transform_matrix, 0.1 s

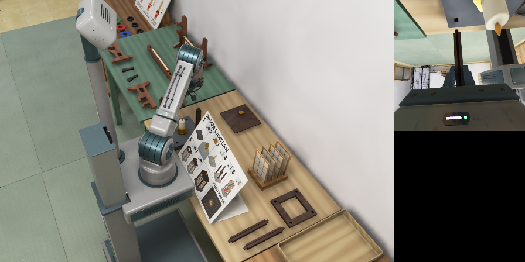R 255 384 163, -80 -3 -60, 4 -100 0, 19. Base. Camera -248 -878 1498, 32 59 -74, 89 -46 2
matrix: 0.599 0.038 -0.800 0.255 0.025 -0.999 -0.028 0.384 -0.800 -0.003 -0.600 0.163; gripper: 0.019
base: 0.000 0.000 0.000

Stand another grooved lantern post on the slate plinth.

matrix: 0.599 0.037 -0.800 0.259 0.025 -0.999 -0.028 0.384 -0.800 -0.003 -0.599 0.161; gripper: 0.000
base: 0.000 0.000 -0.001
